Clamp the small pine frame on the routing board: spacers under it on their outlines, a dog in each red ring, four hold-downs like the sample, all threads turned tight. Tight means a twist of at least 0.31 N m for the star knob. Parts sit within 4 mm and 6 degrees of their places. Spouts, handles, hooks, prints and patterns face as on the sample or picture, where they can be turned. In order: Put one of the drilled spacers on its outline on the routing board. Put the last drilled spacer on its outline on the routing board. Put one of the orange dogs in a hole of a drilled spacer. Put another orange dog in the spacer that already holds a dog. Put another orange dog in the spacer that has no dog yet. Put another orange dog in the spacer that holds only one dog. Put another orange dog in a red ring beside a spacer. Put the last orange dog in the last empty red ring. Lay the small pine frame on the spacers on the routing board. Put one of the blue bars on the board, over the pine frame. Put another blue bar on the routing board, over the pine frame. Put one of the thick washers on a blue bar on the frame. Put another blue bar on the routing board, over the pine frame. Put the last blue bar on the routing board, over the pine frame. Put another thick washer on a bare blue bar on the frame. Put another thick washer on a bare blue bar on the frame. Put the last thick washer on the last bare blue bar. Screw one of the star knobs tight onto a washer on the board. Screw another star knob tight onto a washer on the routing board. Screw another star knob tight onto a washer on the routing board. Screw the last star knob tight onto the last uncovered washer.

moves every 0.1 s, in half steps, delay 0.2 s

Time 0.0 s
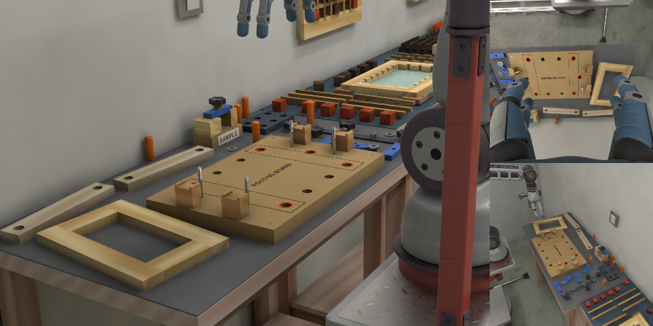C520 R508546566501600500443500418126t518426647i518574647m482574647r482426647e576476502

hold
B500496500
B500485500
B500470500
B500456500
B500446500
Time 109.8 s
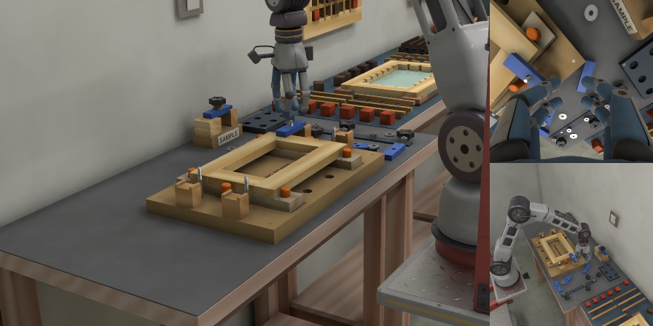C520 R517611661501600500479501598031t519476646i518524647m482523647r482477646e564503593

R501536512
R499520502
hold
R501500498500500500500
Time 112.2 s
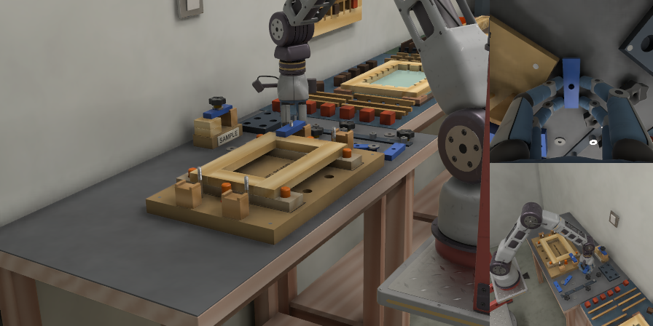C520 R518629668500600499500501600022t519482647i518519647m482519647r482481647e559510605

Rt500513495i500482493m500483493r500516494
Ri500483493m500485494
R500498500
R500488500
R500474500
R500450500500498500500
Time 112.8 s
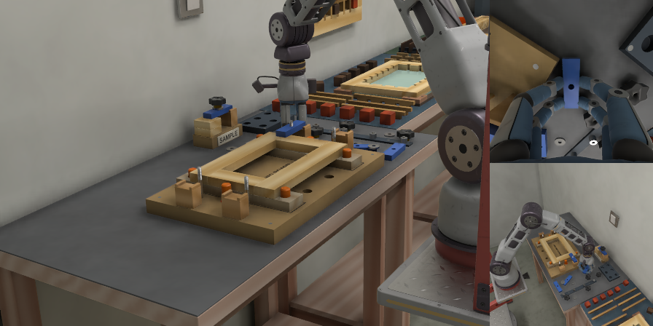C520 R518629668500600500500500600019t519483646i518518646m482517646r482482646e559510605

R497430496500494500500
R487414477500486500500t500514495i500481492m500482493r500518493
R475414453501478498500t500515494i500478491m500480492r500521492
R463434426500472500500t500517493i500476489m500477490r500523490
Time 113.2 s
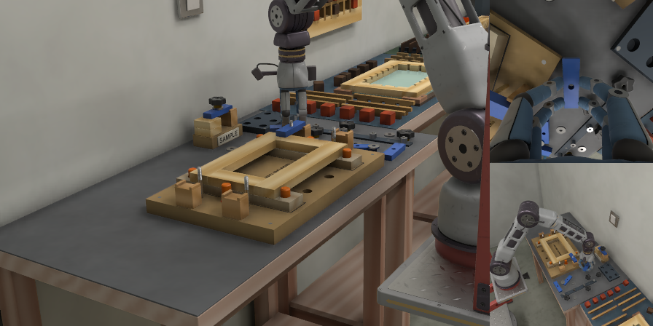C520 R518620668500600500499500600019t519483646i518518646m482517646r482482646e562507601

R453460409498470499500
R449480400498468499500
R448486397500468500500
R448490397500468500500
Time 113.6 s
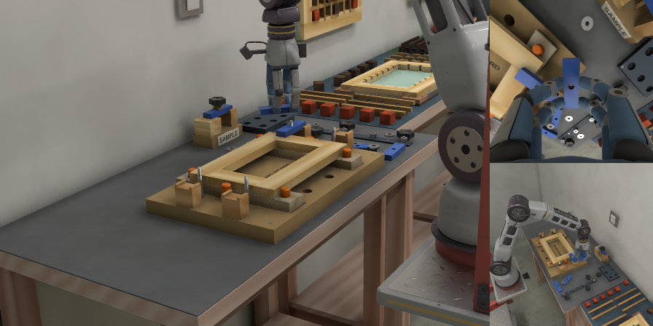C520 R511606654501600500480500598018t519483646i518518646m482517646r482482646e564501588

R448490397498468499500
R448492399497468501500
R448490399499468502500
R448490397499468502500
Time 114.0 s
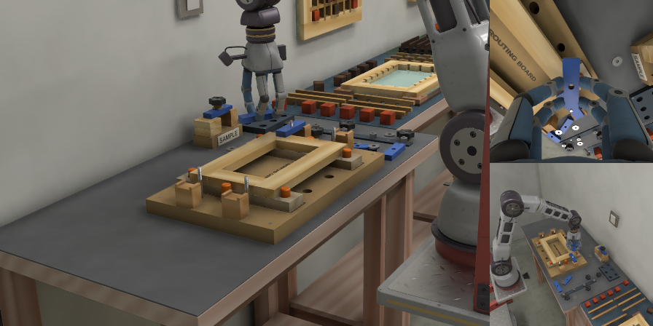C520 R500604632501600500458500591018t519483646i518518646m482517646r482482646e563498578

R448490397498468499500
R448490399498468499500
R446490398497468501500
R448490397499468502500
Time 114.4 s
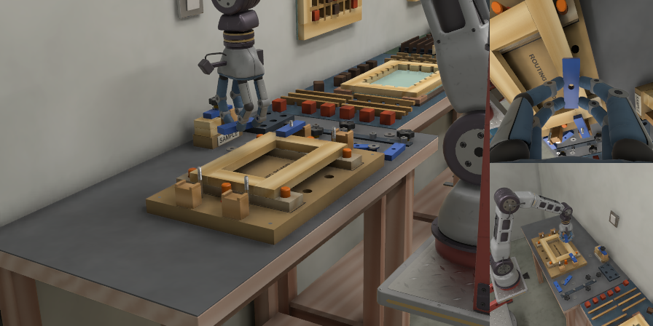C520 R489601611501600501438500578018t519483646i518518646m482517646r482482646e562496570

R448494399499470502500
R452502404499478502500
R457512416498486499500
R474524447498492499500
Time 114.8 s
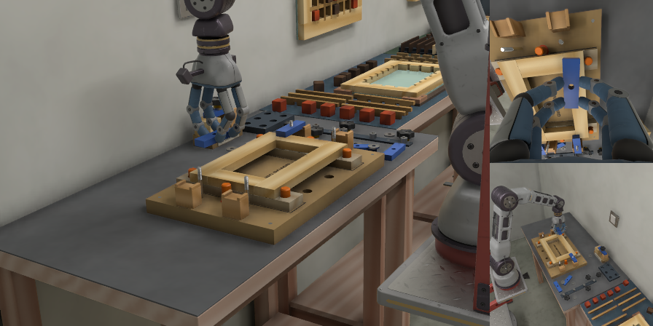C520 R480600592501600501423500564018t519483646i518518646m482517646r482482646e559497564

R488532480
R497522496
hold
R500500500499500502500
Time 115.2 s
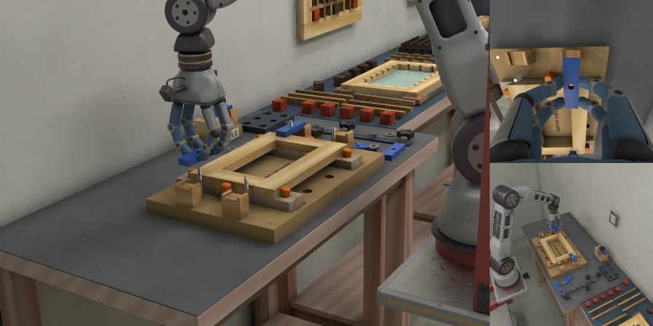C520 R472604578501600500417501556018t519483646i518518646m482517646r482482646e554498561

hold
hold
R502500501
R503502499502498501500
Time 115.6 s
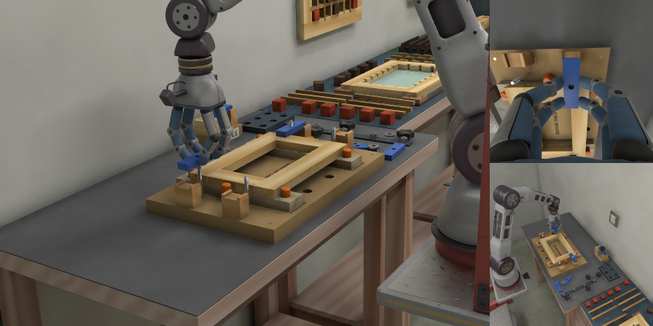C520 R472605577501600500417501556018t519483646i518518646m482517646r482482646e553498561

R503504499501496503500
R501506498501496503500
R502510501
R500512500
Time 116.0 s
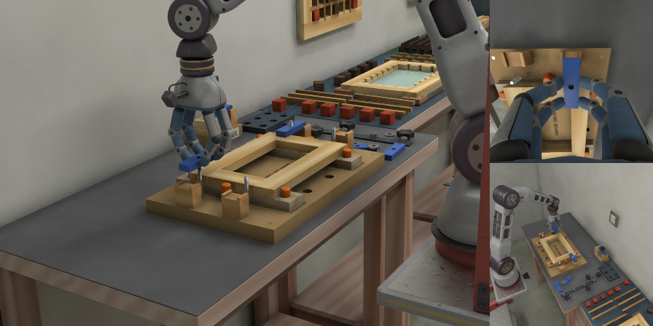C520 R472606577499600500416499555018t519483646i518518646m482517646r482482646e554498561

R500512500
R500510500
R500512500
R500512500
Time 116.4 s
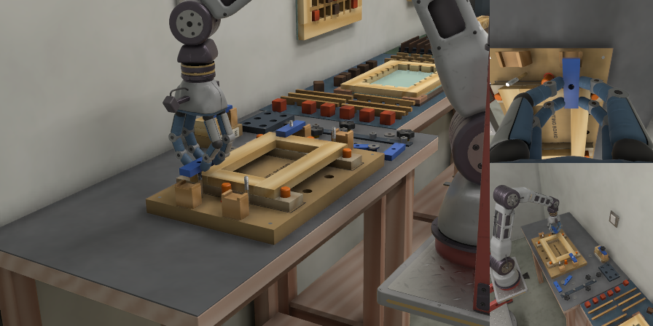C520 R472608577499600501416499554018t519483646i518518646m482517646r482482646e553498561

R500512500
R500510500
R500510500
R500510500
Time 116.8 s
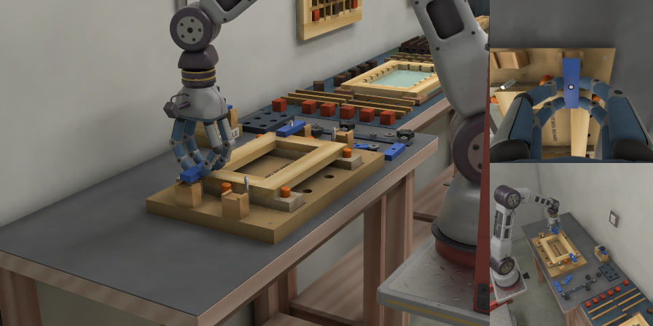C520 R472611577499600501416499554018t519483646i518518646m482517646r482482646e552499561

R500510500
hold
hold
hold
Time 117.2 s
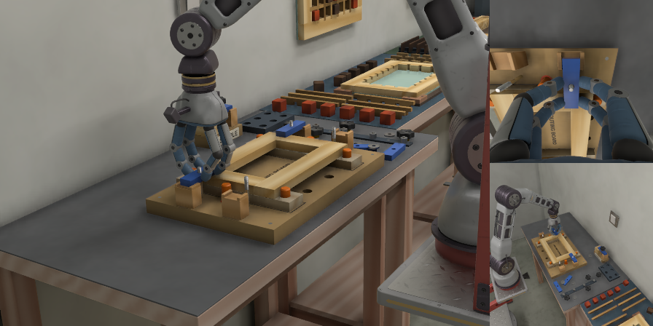C520 R472613577499600501416499554018t519483646i518518646m482517646r482482646e551499561

Rt500511496i500484494m500485495r500515495
Rt500503499i500496499m500496499r500504499
Rt500499500i500501500m500501500r500499500
hold
Rt500499500
R500496500i500500499m500500499r500499500
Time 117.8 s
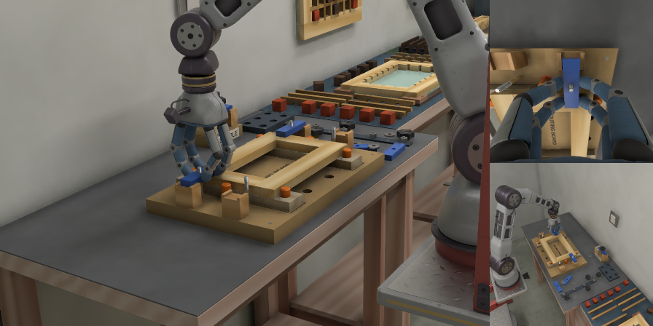C520 R472613577499600501416499554021t519482647i518519647m482518646r482481646e551499561

R500482500t500497500i500503500m500503500r500497500
R505466503t500496500i500504500m500504500r500496500
R527456521500498500500r500497500
R552456544501496498500r500499500
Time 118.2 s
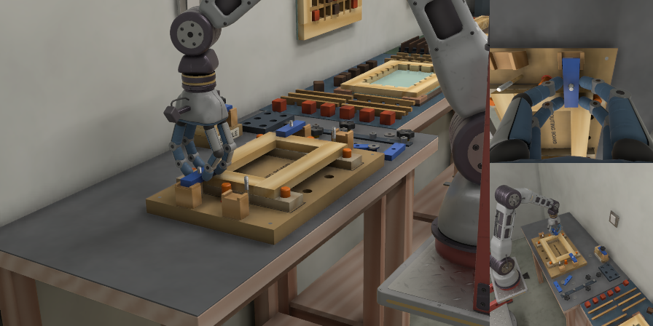C520 R472612577499600501416499554024t519480647i518520646m482520646r482479646e552499561

R574470560503492499500
R587488570503488499500m500501500
R592500574504486497500
R591502576505486498500
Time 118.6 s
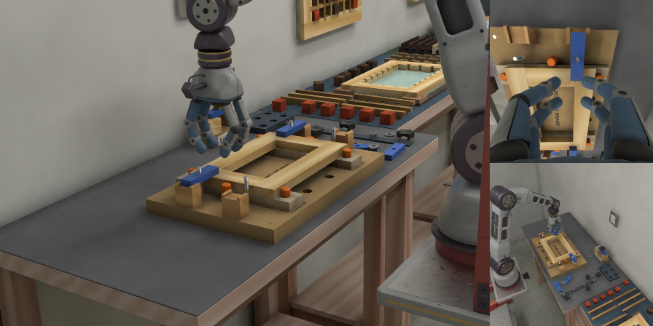C520 R480604583499600501415499552031t519477647i518524646m482523646r482477646e562495562

R591502576505486498500
R592502574505486498500
R590504573505486496500r500499500
R592502574506486497500
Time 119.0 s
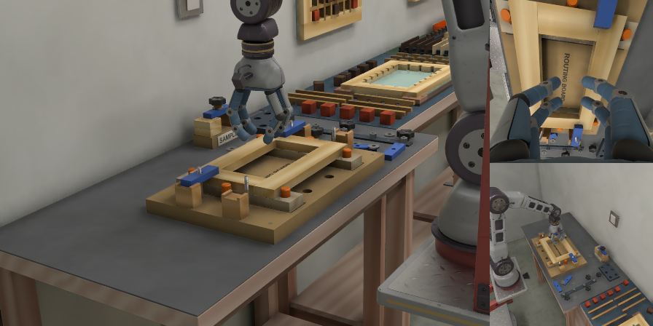C520 R501603601499600504409498542031t519477647i518524646m482524646r482477646e574493562

R591504576506484497500
R592504574504484497500
R589504575504486497500
R591502576506486497500
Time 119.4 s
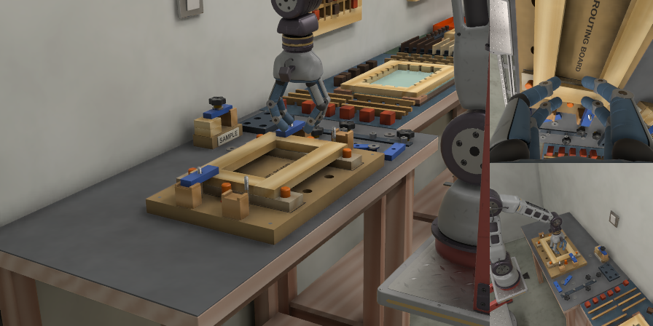C520 R521604616500600507405498532031t519477647i518524646m482524646r482476646e582491562

R591502576506486497500
R591504576505486496500
R592508574505486496500
R588518572505486496500
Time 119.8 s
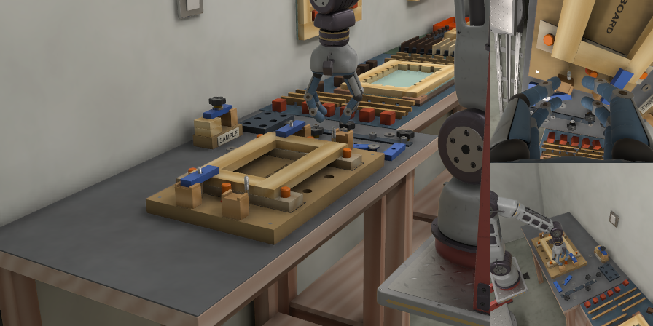C520 R540605632500600509402498522031t519477647i518524646m482524646r482476646e586491562

R572538561505490496500
R552558546502494496500
R528560524
R510548510
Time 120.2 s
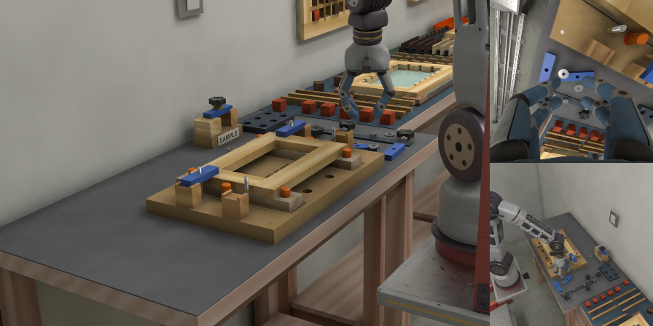C520 R557609647501599511401500513031t519477647i518524646m482524646r482476646e586492568

R499526502503500499500
hold
hold
hold
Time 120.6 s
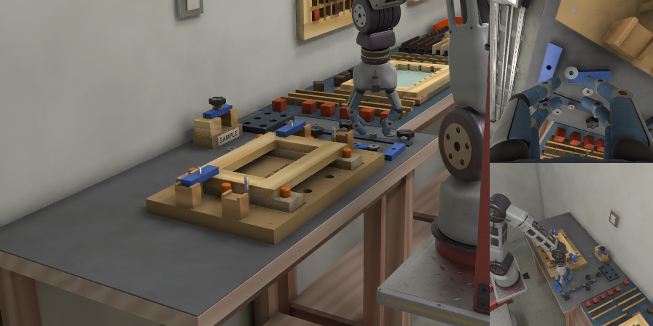C520 R561619650502599512401500511031t519477647i518524646m482524646r482476646e584493576

R501512498t500502500i500499500m500499500r500501500
R501524498t500501500
R500530500t500505498i500493498m500493498r500507498
R500526500t500501500i500499500m500499500r500501500
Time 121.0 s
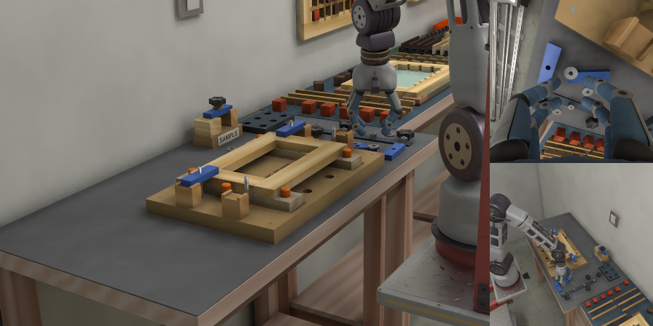C520 R561620650502599512401500511030t519477647i518524646m482524646r482476646e584493577

R500516500
Rt500505499i500492498m500493498r500507498
Rt500500501i500500501m500500501r500500501
Rt500502500i500497500m500497500r500503500
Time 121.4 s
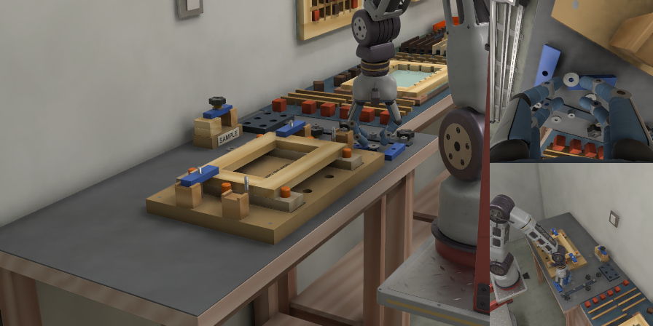C520 R561625650502599512401501511025t519479646i518521646m482521646r482479646e583495580

Rt500499501i500502502m500502502r500498502
R499502502t500504500i500497501m500497501r500503501
Rt500505500i500496500m500496500r500504500
Rt500505500i500494500m500495500r500505500
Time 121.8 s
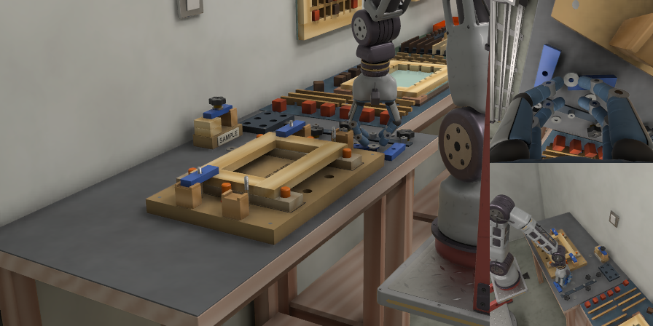C520 R561625650502599512401500511021t519482647i518518647m482519646r482481647e583495580

Rt500505500i500494500m500495500r500505500
Rt500504500i500495500m500495500r500505500
Rt500501499i500498499m500498499r500502499
Rt500506497i500490495m500491496r500509496
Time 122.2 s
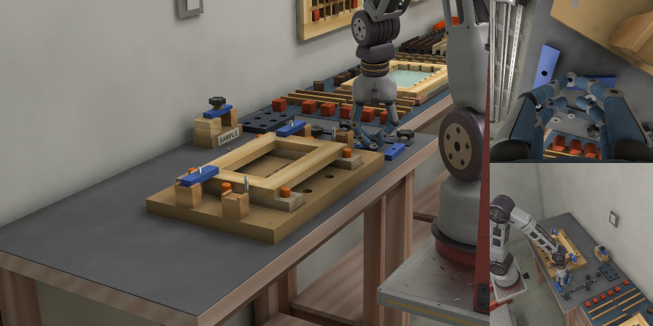C520 R561625650502599512401500511009t519488647i518513647m482513647r482486647e583495581

Rt500512494i500482491m500484492r500516492
Rt500516492i500477488m500481490r500519490
R500500500m500485492r500515492
R498492499m500486493r500514493
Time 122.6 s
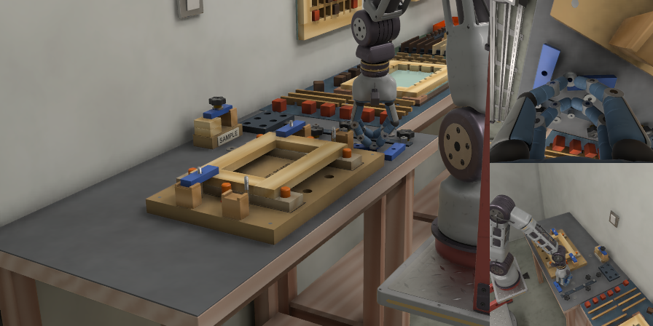C520 R561625650502599512401500511008t519488646i518512646m482505643r482494643e583495581

R495482502
R478472507500498500500
R459466510
R436460513
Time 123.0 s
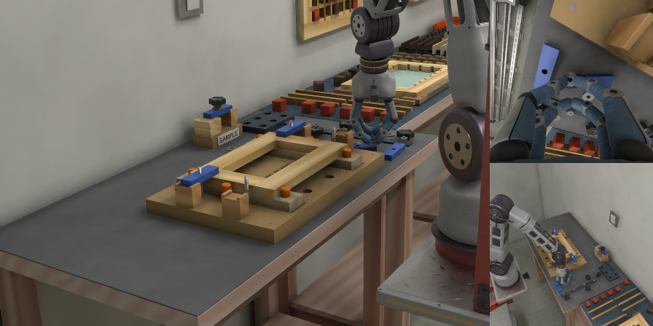C520 R560623650502599512401500511008t519488646i518512646m482505643r482494643e583494579

R418454517500498500500
R407454516
R405454508499496502500
R405460495
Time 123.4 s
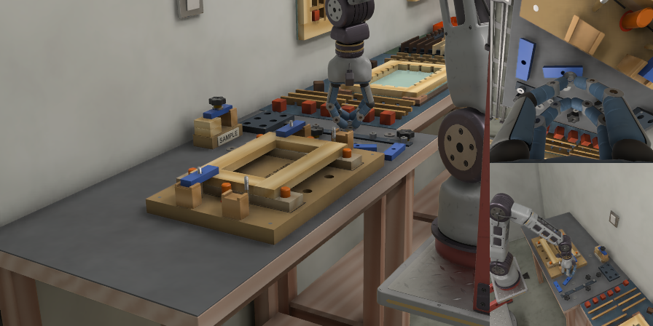C520 R546614653502599512400501510008t519488646i518512646m482505643r482494643e580494578

R407464479499498502500
R413474467500498500500
R426482460500498500500
R447496467
